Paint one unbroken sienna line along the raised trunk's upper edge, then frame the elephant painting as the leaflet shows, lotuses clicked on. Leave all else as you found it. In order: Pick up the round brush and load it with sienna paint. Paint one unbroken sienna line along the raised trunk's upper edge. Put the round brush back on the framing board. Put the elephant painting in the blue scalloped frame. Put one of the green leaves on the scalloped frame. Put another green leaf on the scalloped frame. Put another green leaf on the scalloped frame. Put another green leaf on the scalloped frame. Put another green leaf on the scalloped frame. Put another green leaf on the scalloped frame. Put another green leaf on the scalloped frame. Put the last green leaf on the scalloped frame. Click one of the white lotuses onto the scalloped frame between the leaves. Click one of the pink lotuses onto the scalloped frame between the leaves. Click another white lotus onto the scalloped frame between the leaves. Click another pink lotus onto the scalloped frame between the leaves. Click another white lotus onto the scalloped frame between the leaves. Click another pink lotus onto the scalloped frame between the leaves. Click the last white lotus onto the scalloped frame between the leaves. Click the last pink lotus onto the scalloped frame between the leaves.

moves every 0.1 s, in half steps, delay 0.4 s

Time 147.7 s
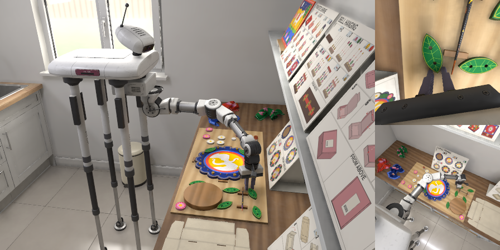C526 R577754575499600501402499482020e537676653

R502466496500500497532
R503478489
R505490473
R508500456
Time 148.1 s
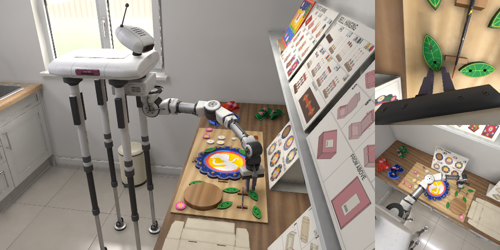C526 R577752572499600501402499482020e536675650

R510500446500498500500
R508502451
R507500463
R503500480
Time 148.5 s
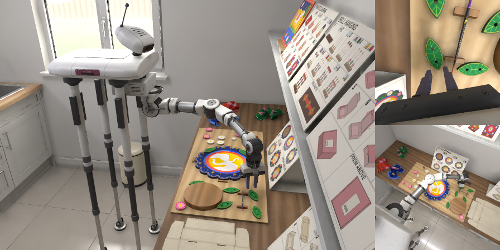C526 R578748569500600501402500482035e535674648

hold
R501500499
hold
hold
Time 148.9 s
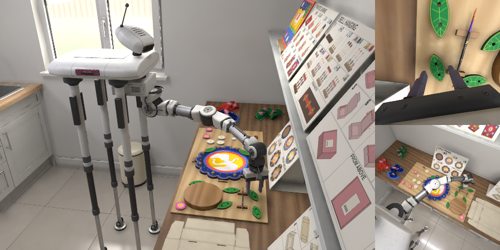C526 R580748560500600501402500481052e529679634

hold
hold
hold
hold
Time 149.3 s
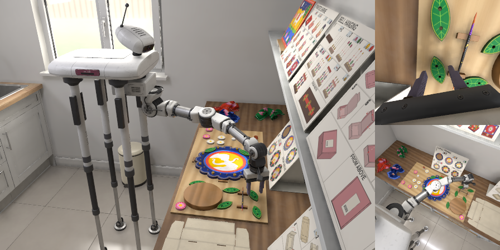C526 R580748559500600501402500481052e528679633

hold
hold
hold
hold
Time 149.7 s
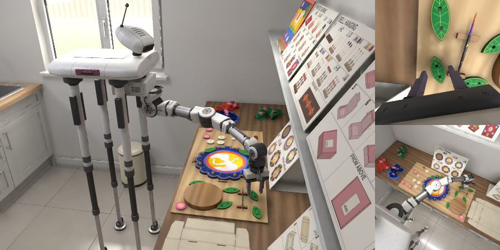C526 R580748559500600501402500481052e529679633

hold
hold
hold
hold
